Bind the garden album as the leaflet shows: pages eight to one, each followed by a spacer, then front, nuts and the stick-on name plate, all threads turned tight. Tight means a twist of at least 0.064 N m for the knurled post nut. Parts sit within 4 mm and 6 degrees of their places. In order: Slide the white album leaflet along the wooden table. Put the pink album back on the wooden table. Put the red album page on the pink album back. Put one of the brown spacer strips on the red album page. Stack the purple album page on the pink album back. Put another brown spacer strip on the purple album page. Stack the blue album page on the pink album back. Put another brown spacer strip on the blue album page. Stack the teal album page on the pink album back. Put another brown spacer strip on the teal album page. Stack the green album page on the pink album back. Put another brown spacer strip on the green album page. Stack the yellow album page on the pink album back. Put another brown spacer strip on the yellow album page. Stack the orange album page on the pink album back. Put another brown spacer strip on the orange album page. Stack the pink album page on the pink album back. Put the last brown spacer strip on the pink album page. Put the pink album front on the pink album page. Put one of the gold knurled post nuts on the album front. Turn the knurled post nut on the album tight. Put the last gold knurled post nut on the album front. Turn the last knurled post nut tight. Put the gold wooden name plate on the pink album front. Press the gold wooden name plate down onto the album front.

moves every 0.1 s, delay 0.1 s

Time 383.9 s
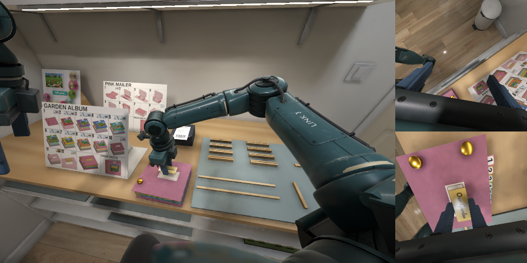C538 R470608329500600501520499598029e542532328 L411546294469593479445500584108e390491240

hold
R500508498499500500500
R500514496
R501512497
R500504499500501501500
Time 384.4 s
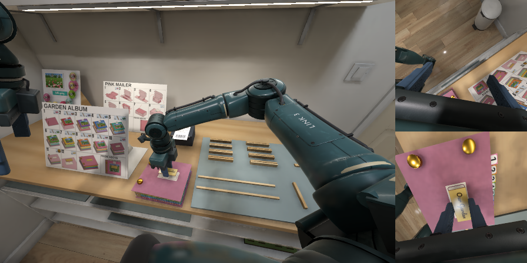C538 R470611328500600500520500598029e542534328 L411546294469593479445500584108e390491240

hold
R500499499500500500500
hold
R500500500
R500502500
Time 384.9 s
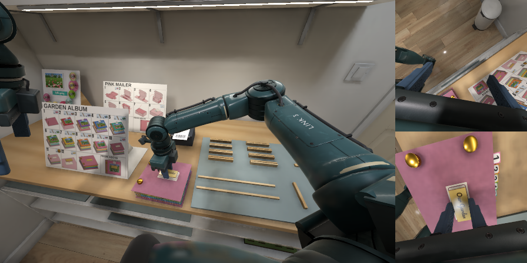C538 R470612328500600500520500598029e542535328 L411546294469593479445500584108e390491240

R500505500
R500506500
R500506500
R500505500
R500505500
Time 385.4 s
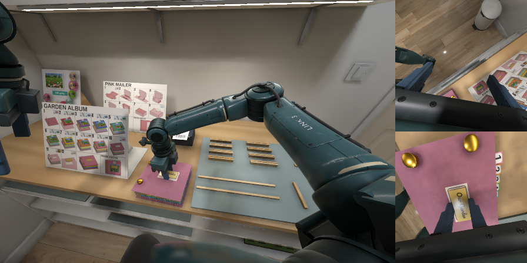C538 R470614328500600500520500598029e542536328 L411546294469593479445500584108e390491240

R500500500
hold
hold
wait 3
R500500500500500500510
R500500500500500500509
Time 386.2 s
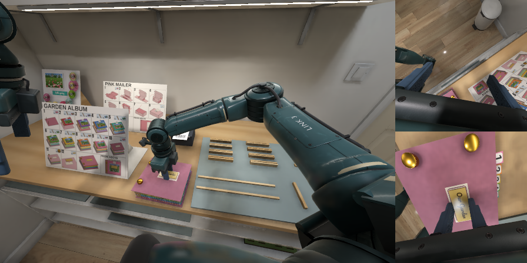C538 R470614328500600500520500598031e542536328 L411546294469593479445500584108e390491240

hold
hold
R500498501
R501495501
R502493505
R503495513
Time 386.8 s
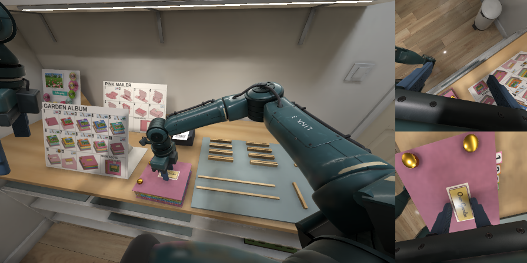C538 R471613328500600500520500598038e543535328 L411546294469593479445500584108e390491240

R503499517
R503502512
R502505506
R501507502
R500508500
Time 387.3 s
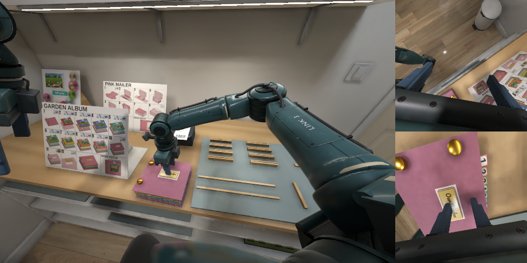C538 R472613334500600500520500598038e544537328 L411546294469593479445500584108e390491240

hold
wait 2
R500504500
R500499500
R505496499
R517496496
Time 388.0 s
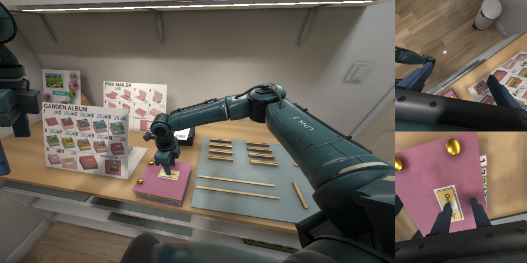C538 R472613334500600499520501598038e545536328 L411546294469593479445501584108e390491240

R526497494
R529499494e527493500
R523502496e520494499
R512505498
R503506499
